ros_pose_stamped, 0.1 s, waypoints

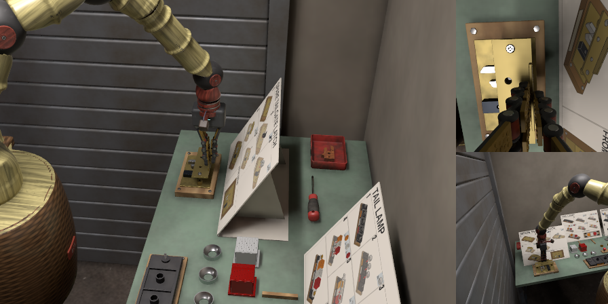R 532 348 81, 0 0 -100, 100 -6 0, 4. Base. Camera 647 -972 1078, -4 80 -59, 100 5 0
pose: {position: {x: 0.5321, y: 0.3479, z: 0.0807}, orientation: {x: 0.727, y: 0.686, z: 0.001, w: 0.000}}
gripper: {position: 0.0036}
base: {forward: 0.0000, left: 0.0000, turn_left: 0.000}

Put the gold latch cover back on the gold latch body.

pose: {position: {x: 0.5321, y: 0.3479, z: 0.0767}, orientation: {x: 0.727, y: 0.686, z: 0.002, w: 0.003}}
gripper: {position: 0.0000}
base: {forward: -0.0002, left: -0.0004, turn_left: 0.000}
